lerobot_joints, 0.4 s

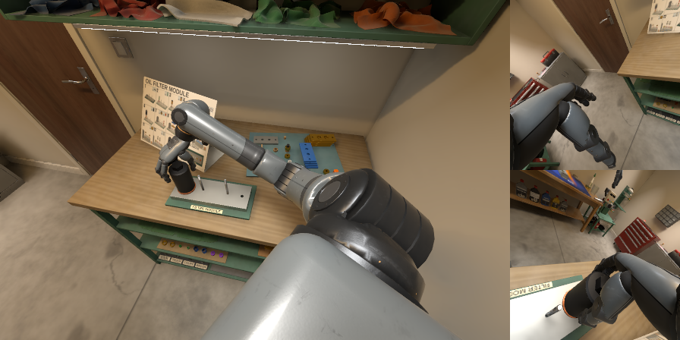R joints 28 34 -10 95 69 -89 -44, 591 -212 122, 0 0 -100, 32 95 0, 73, tips 17 2 124, 28 91 125, 6 91 125, -13 40 67. L joints 20 47 -7 128 39 -97 36, 542 273 255, 0 0 -100, -100 0 0, 96, tips 17 13 122, 29 -106 123, 6 -107 125, -18 -107 121. Torso joints 731. Base. Head -48 48. Camera 103 -58 624, 45 -50 -74, -74 -67 0
{"right_j1.pos": 28.3, "right_j2.pos": 34.3, "right_j3.pos": -9.9, "right_j4.pos": 95.1, "right_j5.pos": 69.0, "right_j6.pos": -88.7, "right_j7.pos": -44.5, "right_grip.pos": 76, "right_thumb_x.pos": 16.7, "right_thumb_y.pos": 2.0, "right_thumb_z.pos": 123.7, "right_index_x.pos": 27.6, "right_index_y.pos": 90.9, "right_index_z.pos": 125.0, "right_middle_x.pos": 5.6, "right_middle_y.pos": 91.4, "right_middle_z.pos": 125.2, "right_ring_x.pos": -13.1, "right_ring_y.pos": 40.4, "right_ring_z.pos": 66.6, "left_j1.pos": 19.8, "left_j2.pos": 47.3, "left_j3.pos": -6.6, "left_j4.pos": 128.2, "left_j5.pos": 39.2, "left_j6.pos": -96.8, "left_j7.pos": 36.1, "left_grip.pos": 100, "left_thumb_x.pos": 16.9, "left_thumb_y.pos": 12.7, "left_thumb_z.pos": 121.9, "left_index_x.pos": 29.1, "left_index_y.pos": -106.0, "left_index_z.pos": 123.5, "left_middle_x.pos": 5.6, "left_middle_y.pos": -106.9, "left_middle_z.pos": 124.6, "left_ring_x.pos": -18.0, "left_ring_y.pos": -107.0, "left_ring_z.pos": 121.0, "t1.pos": 731.3, "forward.pos": 0.0, "left.pos": 0.0, "turn_left.pos": 0.0, "pan.pos": -48.0, "tilt.pos": 48.0}

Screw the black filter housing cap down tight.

{"right_j1.pos": 27.9, "right_j2.pos": 34.2, "right_j3.pos": -9.8, "right_j4.pos": 95.9, "right_j5.pos": 68.2, "right_j6.pos": -88.4, "right_j7.pos": -43.1, "right_grip.pos": 65, "right_thumb_x.pos": 16.7, "right_thumb_y.pos": 7.0, "right_thumb_z.pos": 123.7, "right_index_x.pos": 27.6, "right_index_y.pos": 86.9, "right_index_z.pos": 125.0, "right_middle_x.pos": 5.6, "right_middle_y.pos": 85.8, "right_middle_z.pos": 124.2, "right_ring_x.pos": -13.1, "right_ring_y.pos": 40.3, "right_ring_z.pos": 66.1, "left_j1.pos": 19.7, "left_j2.pos": 47.3, "left_j3.pos": -6.6, "left_j4.pos": 128.3, "left_j5.pos": 39.2, "left_j6.pos": -96.9, "left_j7.pos": 36.2, "left_grip.pos": 100, "left_thumb_x.pos": 16.9, "left_thumb_y.pos": 12.7, "left_thumb_z.pos": 121.9, "left_index_x.pos": 29.1, "left_index_y.pos": -106.0, "left_index_z.pos": 123.5, "left_middle_x.pos": 5.6, "left_middle_y.pos": -106.9, "left_middle_z.pos": 124.6, "left_ring_x.pos": -18.0, "left_ring_y.pos": -107.0, "left_ring_z.pos": 121.0, "t1.pos": 731.3, "forward.pos": 0.0, "left.pos": 0.0, "turn_left.pos": 0.0, "pan.pos": -48.0, "tilt.pos": 48.0}
